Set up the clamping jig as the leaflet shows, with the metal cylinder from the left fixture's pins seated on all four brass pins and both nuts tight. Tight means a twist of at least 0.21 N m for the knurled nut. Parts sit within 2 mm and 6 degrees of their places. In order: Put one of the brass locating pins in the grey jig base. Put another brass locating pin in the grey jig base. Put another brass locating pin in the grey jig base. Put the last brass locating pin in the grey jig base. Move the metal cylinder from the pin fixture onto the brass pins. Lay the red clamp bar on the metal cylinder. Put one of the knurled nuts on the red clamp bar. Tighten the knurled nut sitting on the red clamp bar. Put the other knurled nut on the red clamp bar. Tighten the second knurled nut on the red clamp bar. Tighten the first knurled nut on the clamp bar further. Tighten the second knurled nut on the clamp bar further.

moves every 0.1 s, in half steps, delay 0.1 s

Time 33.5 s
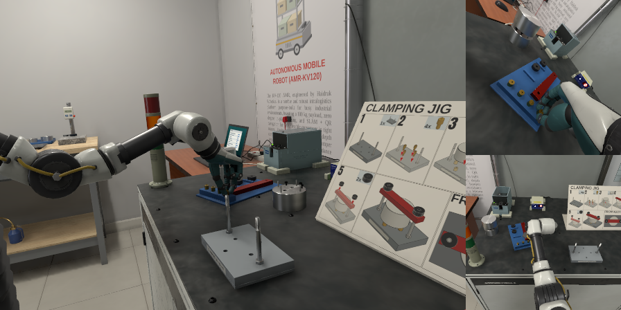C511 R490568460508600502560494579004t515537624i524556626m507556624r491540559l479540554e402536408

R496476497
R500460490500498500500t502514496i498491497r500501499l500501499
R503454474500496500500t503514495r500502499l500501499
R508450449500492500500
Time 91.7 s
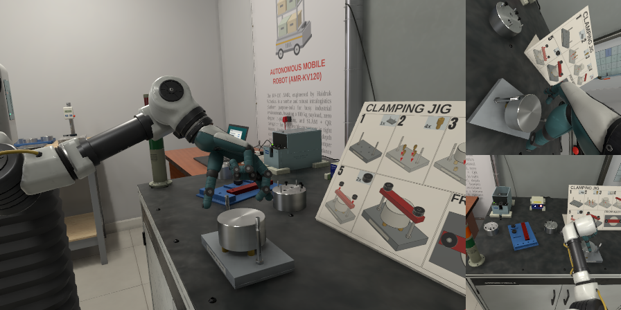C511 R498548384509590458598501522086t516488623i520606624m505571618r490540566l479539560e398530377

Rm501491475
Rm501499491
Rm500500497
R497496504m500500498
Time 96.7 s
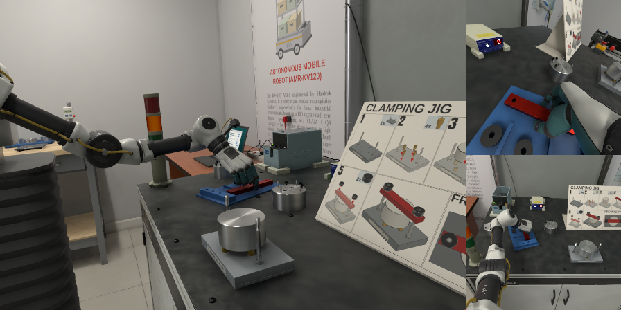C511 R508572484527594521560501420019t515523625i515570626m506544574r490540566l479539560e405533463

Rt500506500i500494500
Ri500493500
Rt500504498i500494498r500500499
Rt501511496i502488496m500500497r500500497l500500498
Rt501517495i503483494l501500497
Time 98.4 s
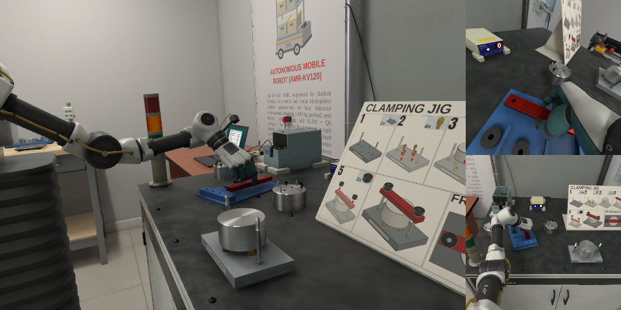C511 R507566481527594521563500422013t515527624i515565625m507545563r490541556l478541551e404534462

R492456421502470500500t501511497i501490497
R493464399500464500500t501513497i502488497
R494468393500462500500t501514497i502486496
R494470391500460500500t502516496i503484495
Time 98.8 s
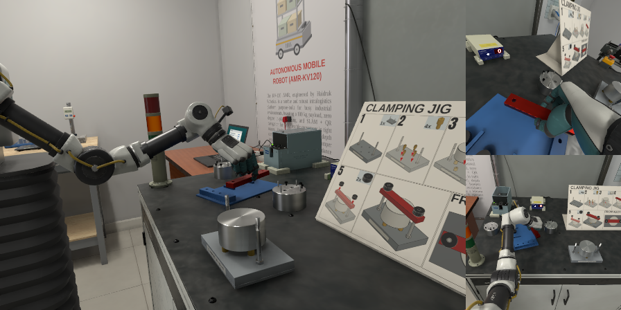C511 R506559463521594527578500438013t515527624i515565625m507545562r490543556l478542551e403543446

R492470391500458500500t502517495i503482494
R492470391500458500500
R492468389500458500500
R492468391500460500500
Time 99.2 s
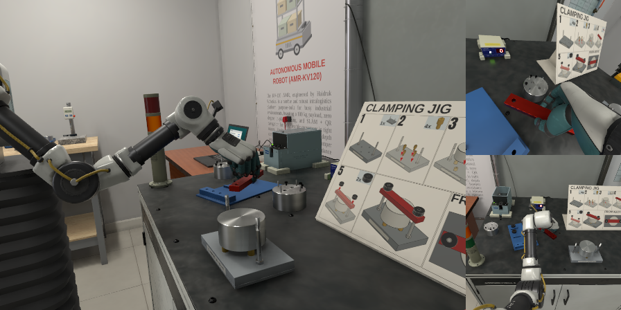C511 R504555444514594531591500459012t515528624i515565625m507545562r490543556l478542551e404546427

R492468391500460500500
R492470391500460500500
R492470389500458500500
R492470389502458500500
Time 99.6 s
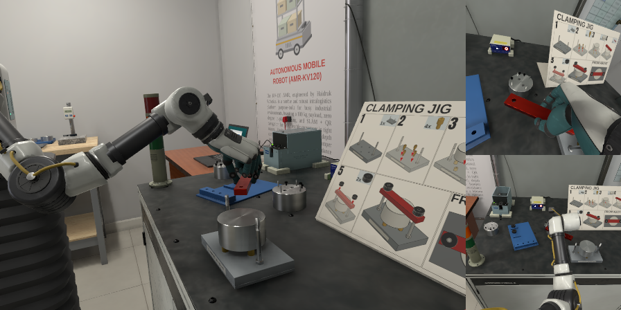C511 R502550423505594533599500486012t515528624i515565625m507545562r490543556l478542551e404539395

R492470389502460500500
R492472389502460500500
R494476391500460500500
R495484395500462500500
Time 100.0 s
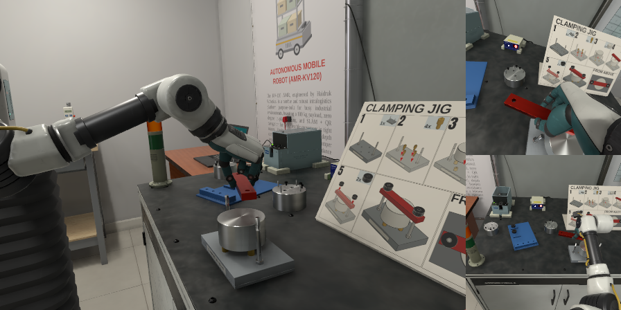C511 R500545399494594533598500518012t515528624i515565625m507545562r490543556l478542551e401517369

R494494403500466500500
R493502428502472500500
R493506450500480500500
R494506478
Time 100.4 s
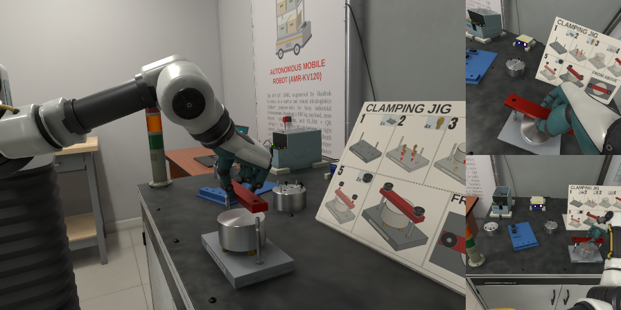C511 R499546383487594532593500537012t515528624i515565625m507545562r490543556l478542551e405512370

R495500493498496500500
hold
hold
hold
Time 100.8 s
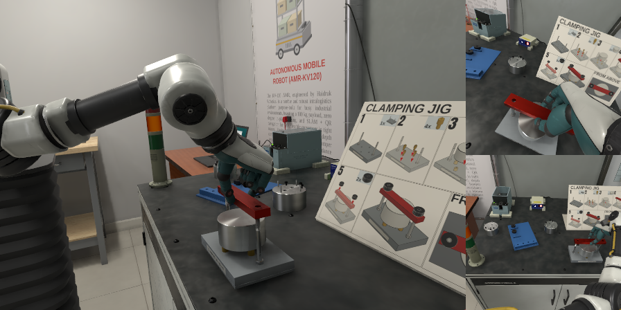C511 R499546382487594531592500539012t515528624i515565625m507545562r490543556l478542551e406512371

hold
hold
R493494503
R493494505
hold
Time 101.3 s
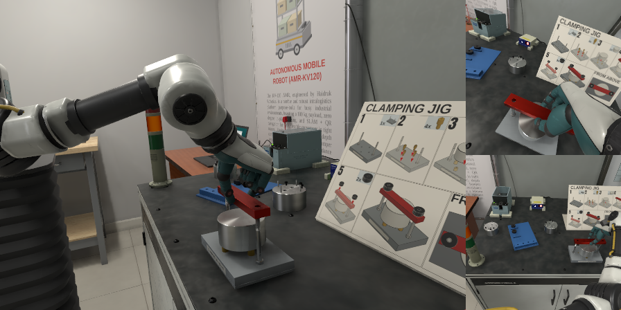C511 R499546382487594531592500539012t515528624i515565625m507545562r490543556l478542551e405512371

hold
hold
R496498499502500498500
R496500501503502496500
R494504501503502494500
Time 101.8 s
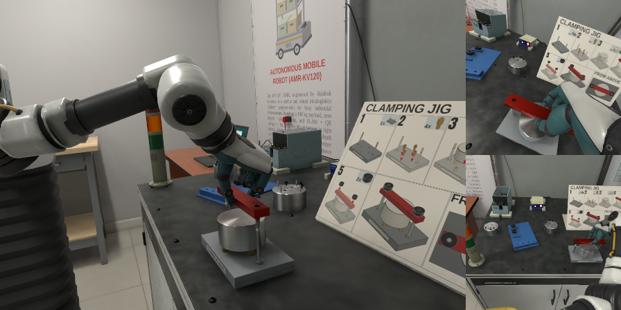C511 R499547382487594532592499539012t515528624i515565625m507545562r490543556l478542551e405512370

R493504503
R496506501
R498508502
R498508502
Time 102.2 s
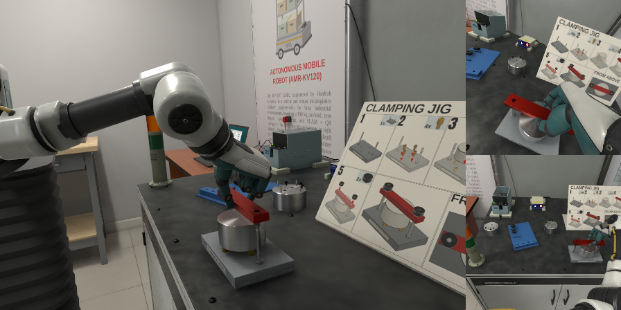C511 R499549382489594533593497538012t515528624i515565625m507545562r490543556l478542551e403512368

R495508503
R496508501
R496508501
R496506501
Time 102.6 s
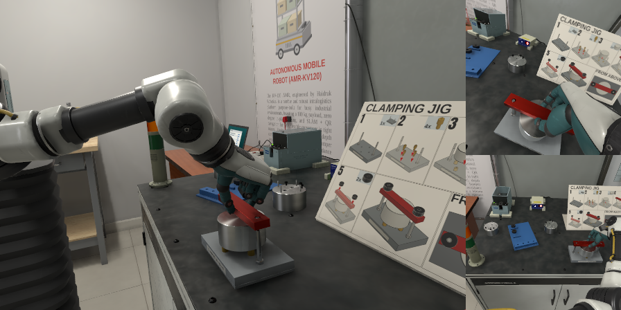C511 R499551382489594533593497538012t515528624i515565625m507545562r490543556l478542551e403513369

R496506501
R496504501
hold
hold
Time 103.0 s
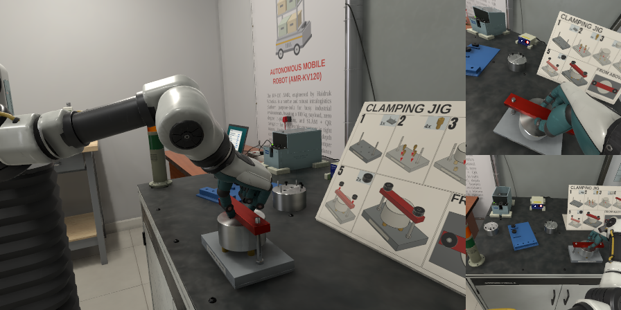C511 R499553382489594533593497538012t515528624i515565625m507545562r490543556l478542551e403514370

R495498503t501509498i501491498
Rt500499500i500499500
Rt500498500i500502500
Rt500495500i500503500
Rt500491500i500508499m500499503r500499502l500499501
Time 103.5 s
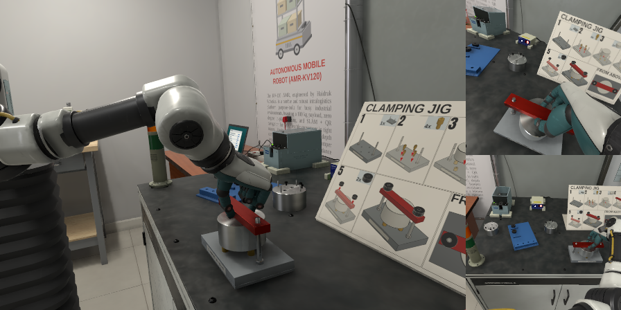C511 R499553382489594533593497538015t515526624i515568626m507545562r490543556l478542551e403514370

Rt500491500m500499506r500497503l500500503
Rt499492500m500500507r500498506l500499503
Rt499494500i500501500m500500506r500499504l501498506
Rm500500505r500500503
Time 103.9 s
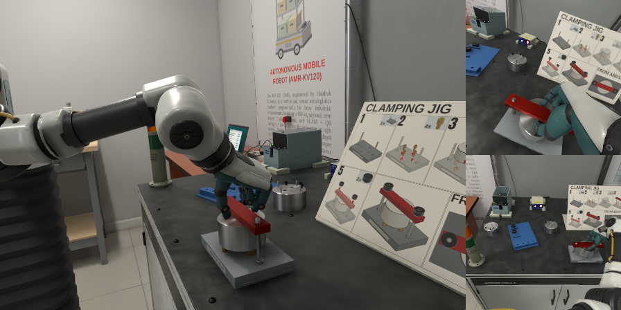C511 R499553382489594533593497538026t516519624i515575625m507544569r490540561l478541554e403514370

Rm500499504r500500502l500500503
Rt499498501r500500502l500500502
Rr500500502
Rr500500502
R496496501r500500502
R496488501t499499500
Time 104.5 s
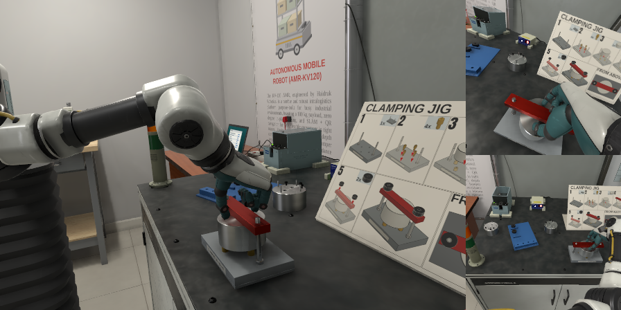C511 R499553382489594533593497538027t515517625i515575625m507543574r490540565l478539559e403514370

R497476506
R497460518497496495500t499501500
R496452534495492493500t500502500
R492458562492484486500t500503500
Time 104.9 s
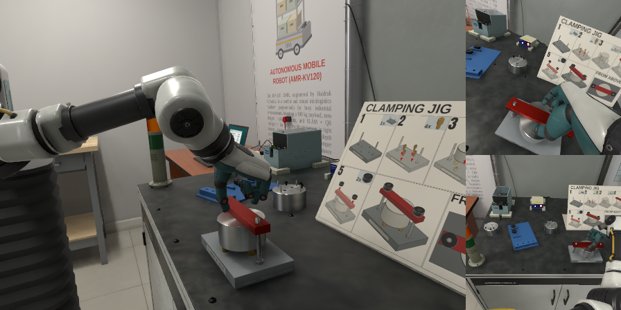C511 R499547385490595531591496540026t514517625i515575625m507543574r490540566l478539559e403512368

R492470586489476482500
R490484606486472479500
R493492613486470477500
R492504617486470477500
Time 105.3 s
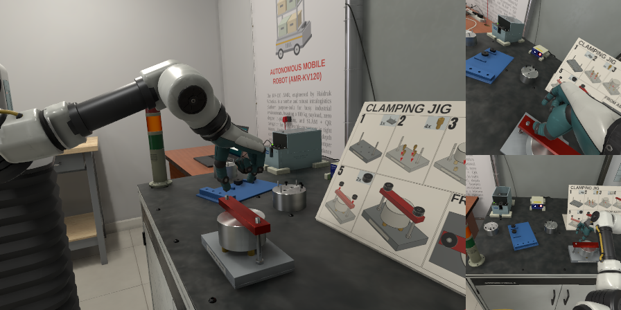C511 R498544401497597523584490554025t515519625i515575625m507543574r490540566l478539559e402515369

R492510617486468475500
R492518619484468475500
R490518616484468475500
R490520618484470477500
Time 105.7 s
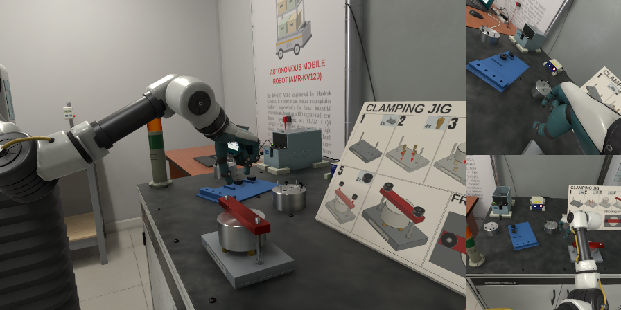C511 R499547423509599513568484572025t515519625i515575625m507543574r490540566l478539559e404526380

R490520616484470477500
R491522614484470477500
R491520614486468475500
R490522616486468475500
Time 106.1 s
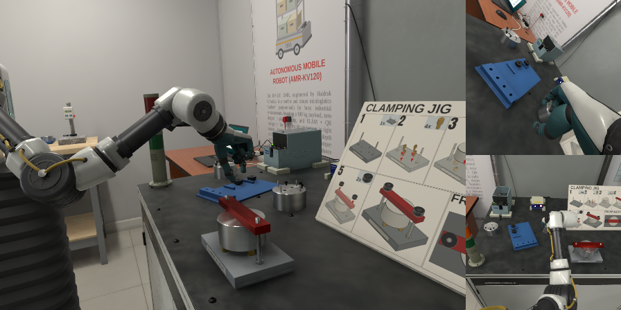C511 R498552448525597505546484587025t515519625i515575625m507543574r490540566l478539559e407540405

R491522614484468475500
R491522614484468475500
R491520614484470475500
R491522614484470477500
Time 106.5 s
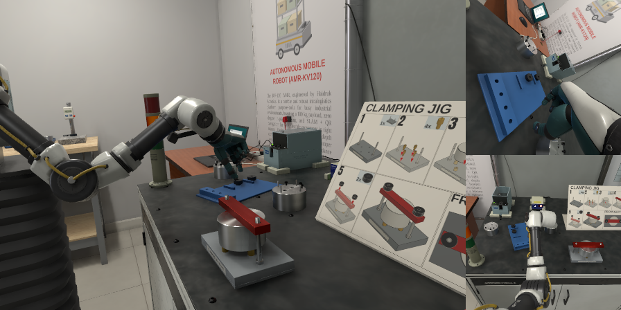C511 R498557468538592502526487596025t515519625i515575625m507543574r490540566l478539559e406545422

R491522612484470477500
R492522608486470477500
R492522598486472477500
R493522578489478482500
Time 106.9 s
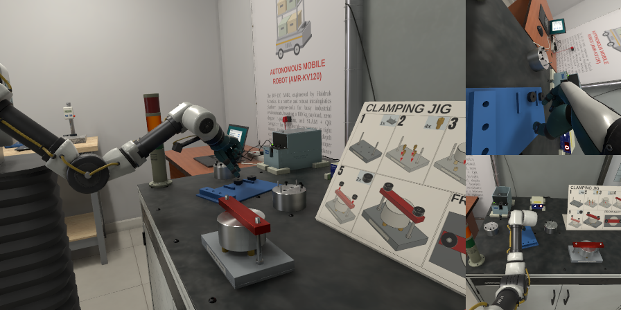C511 R498561490551586502505495600025t515519625i515575625m507543574r490540566l478539559e403545442

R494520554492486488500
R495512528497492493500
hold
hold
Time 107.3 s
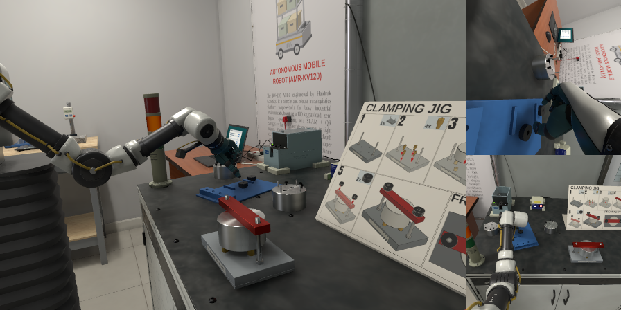C511 R498565499557582503495500600025t515519625i515575625m507543574r490540566l478539559e401543451

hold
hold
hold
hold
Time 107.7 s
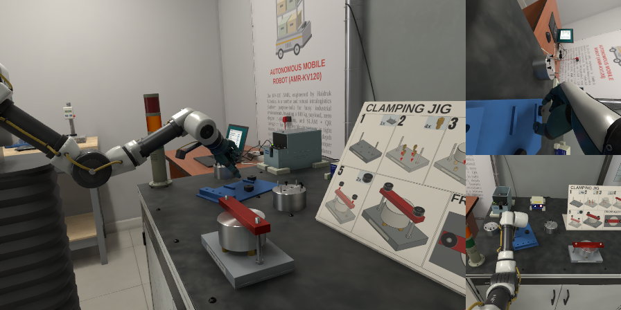C511 R498565499557582503495500600025t515519625i515575625m507543574r490540566l478539559e401543451

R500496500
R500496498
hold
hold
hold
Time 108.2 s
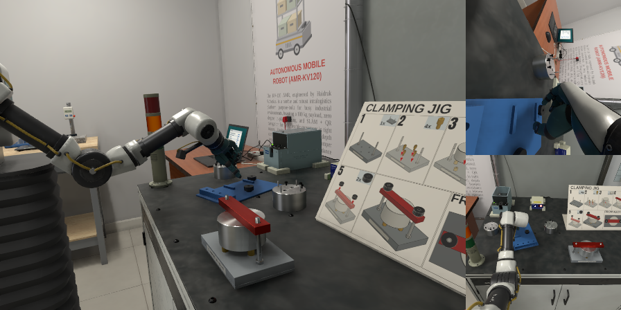C511 R498565499557582503495499600025t515519625i515575625m507543574r490540566l478539559e401543451

R501496492500508500500
R506494481500518500500
R512490468500528500500
R516488458500534500500
R519488453500540500500
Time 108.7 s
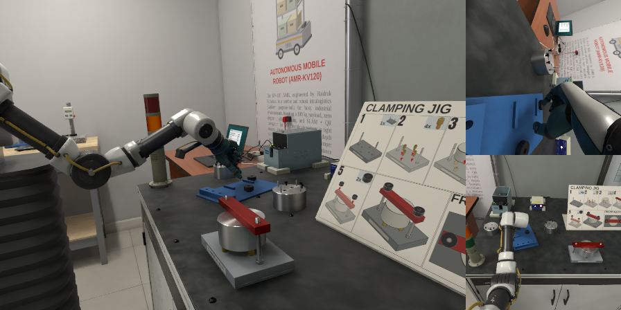C511 R500565495557582498505499600025t515519625i515575625m507543574r490540566l478539559e401544450

R519492451498542500500
R519494453498540498500
R518500459498536498500
R514504468500528498500
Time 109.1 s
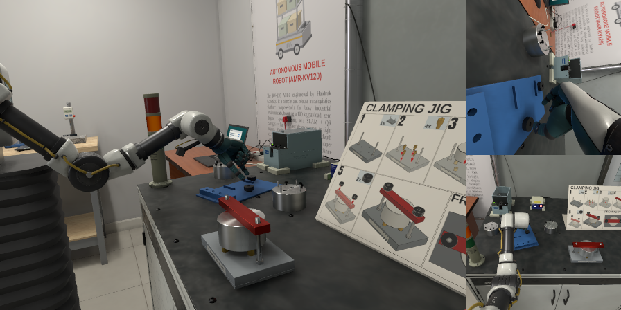C511 R504564485554582482532500595025t515519625i515575625m507543574r490540566l478539559e400545449

R508508477500520500500
R502506488500510500500
hold
hold
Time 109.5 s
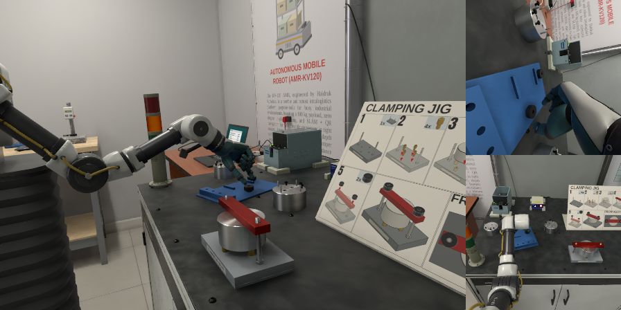C511 R506566480551582475545499589025t515519625i515575625m507543574r490540566l478539559e399546449

hold
R498510502498500500500
R498522502
R496530501
R496524499
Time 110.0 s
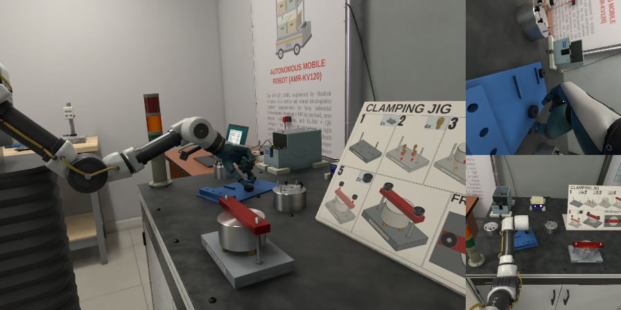C511 R506569480551582474546500589025t515519625i515575625m507543574r490540566l478539559e399546449

R496514499
R498504500
hold
R498496502t500505500i500496501
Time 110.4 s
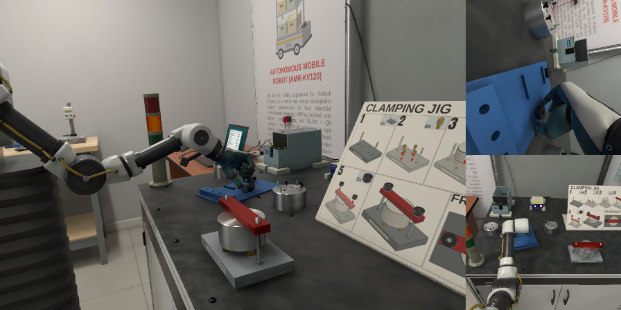C511 R506572479551582474545500589025t515519625i515575625m507543574r490540566l478539559e398547448

hold
Rt500505500i500495500
Rt500505500i500493500
Rt500505500i500493500
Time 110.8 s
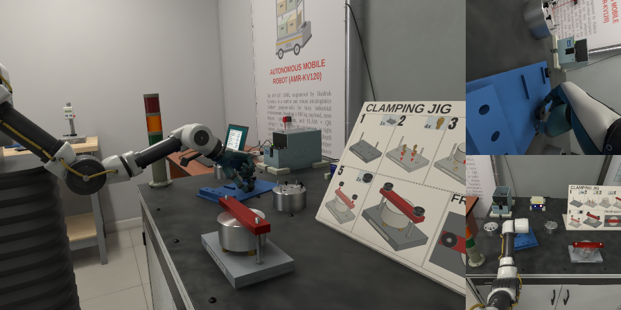C511 R506572480551582474545500589018t515524625i515571626m507543574r490540566l478539559e398547448

Rt500505500i500494500
Rt501506498i501494498
Rt501512496i502488496m500500498r500500497l500500498
Rt502517495i503484495m500500497l501500497
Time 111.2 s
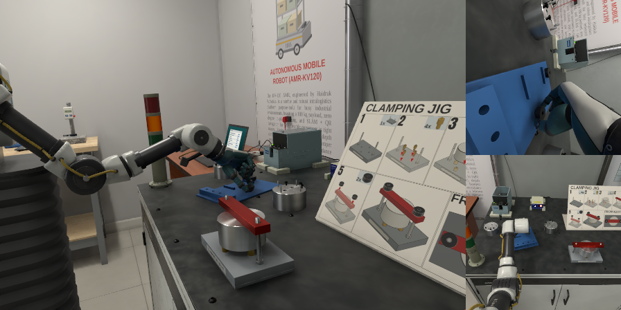C511 R506572480551582474545500589014t515526625i515567626m507543574r490540566l478539559e398547448

Rm500500497r500500497
Rm500500497r500500497l501501498
Rm500500497r500500497l500500498
Rm500500497r500500497l500500498
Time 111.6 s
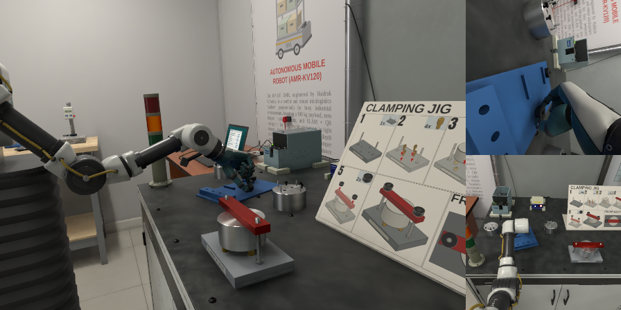C511 R506572480551582474545500589013t515527624i516566625m507543570r490540562l479540556e398547448

hold
R498490500m500500497r500501497l500501498
R498480500
R498464491500504500500m500500497l500501498
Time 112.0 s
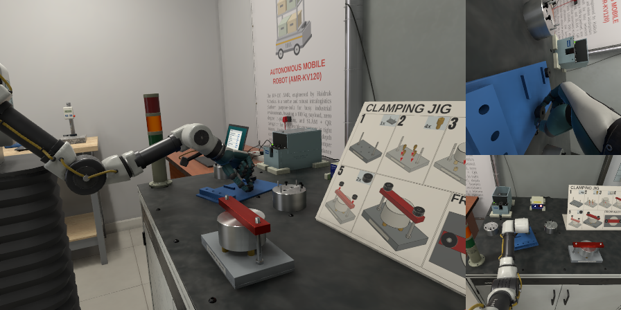C511 R506571479551582474545500589013t515527624i516566625m507543566r490540558l479540553e398547448

R498454479500508500500
R498450455500516500500m500501498r499501499l500501498
R500454427500524500500
R500462404500530500500
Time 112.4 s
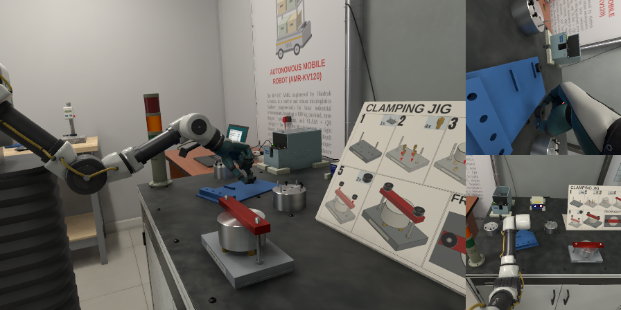C511 R506563473549582470552500585013t515527624i516566625m507544563r490541557l478542551e399546447

R502468392500534500500m500501499r500502499
R501470384498538500500
R502470382498540500500
R501470384498538500500
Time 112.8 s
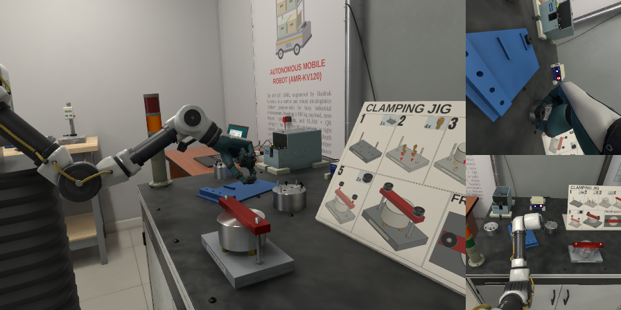C511 R506558451541582460570500571014t515527624i516566625m507545562r490543556l478542550e400548437

R501472384500538500500
R501470384500538500500
R502470382500538500500
R502470382498538500500
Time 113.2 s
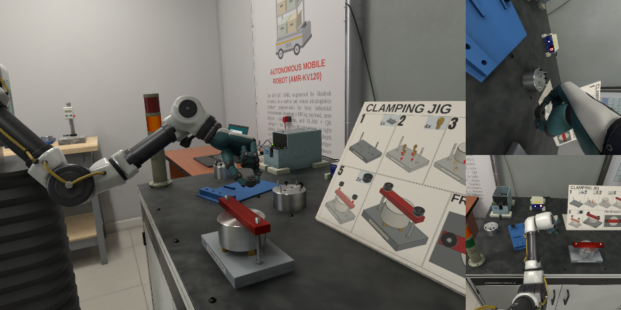C511 R506553428529582451586500551014t515527624i516566625m507545562r490543556l478542550e403547423

R500470382498538500500
R501470384498538500500
R502472382500538500500
R502474380500538500500
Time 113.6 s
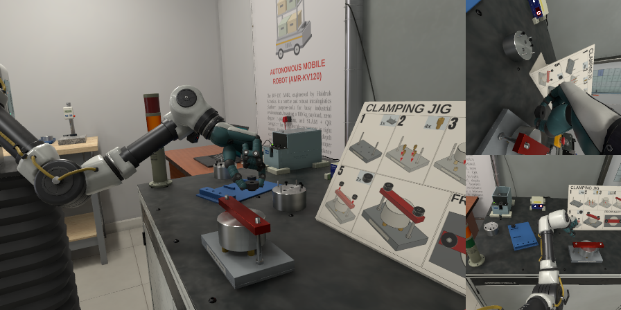C511 R505548404515582444596500527014t515527624i516566625m507545562r490543556l478542550e406543410

R502476382500538500500
R501482386498536500500
R502490391498536500500
R502496405498530500500
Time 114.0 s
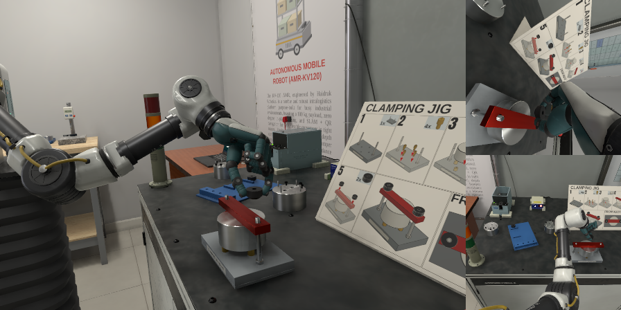C511 R505545381501582443600500502014t515527624i516566625m507545562r490543556l478542550e408536399

R499502431500522498500
R498506459500514498500
R497502483t503516496
hold
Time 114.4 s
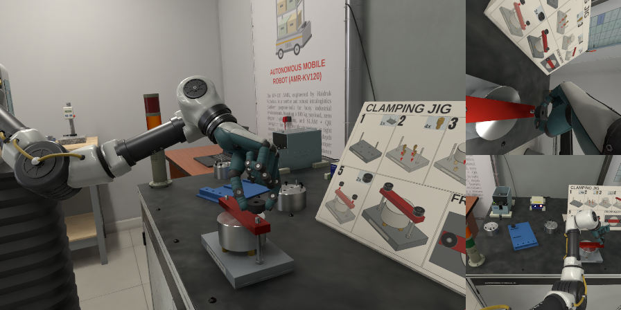C511 R505546368493582443599500487014t515527624i516566625m507545562r490543556l478542550e409532394

hold
hold
hold
R496500501498500502500
R498502502
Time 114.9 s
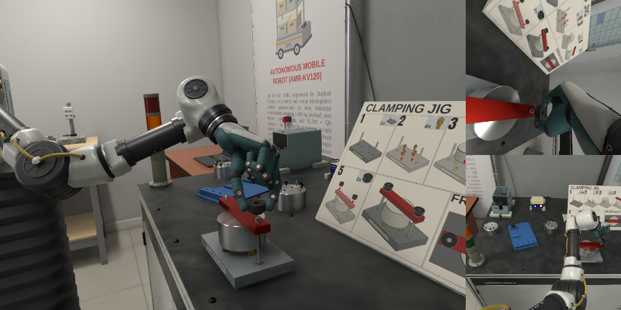C511 R505546368493582443599500487014t516527624i516566625m507545562r490543556l478542550e410532394

R498504502
R498502502498500500500
R496502501
R496502501
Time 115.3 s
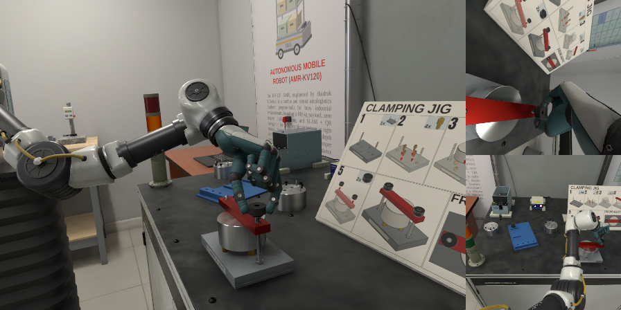C511 R505547368492581442599500487014t516527624i516566625m507545562r490543556l478542550e410532395

R496504499
R496504499
hold
hold
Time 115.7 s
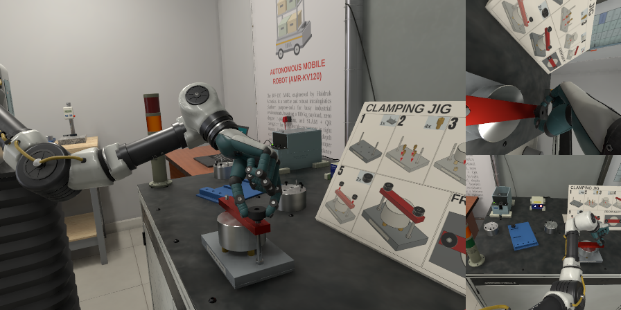C511 R505548368492581442599500487013t516527624i516566625m507545562r490543556l478542550e409533395

Rt501512497i501488497
Rt500504499i500496499
Rt500499500i500501500
Rt501497500i501503500
Rt501495500i501504500
Rt500494500i500506500m500499505r500498504l500498504
R498496502i499504500m500498507l500499503
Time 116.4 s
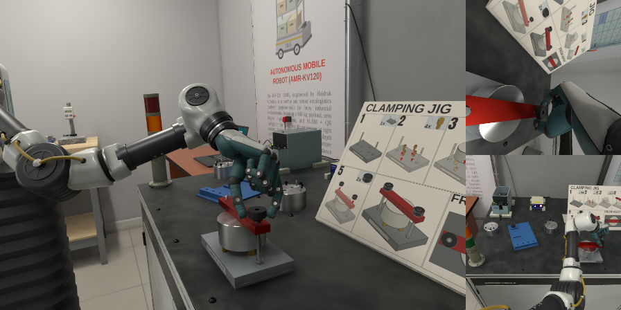C511 R505549368492581442599500487020t516523624i516571626m507545562r490543556l478542551e409533395

Rt499498500m499499508r500498506l501498505
Rm499500506
R498494500513502496500m500500505r500500504l500500502
R496492497527506495500i500499500m500500502r500500502l500500502
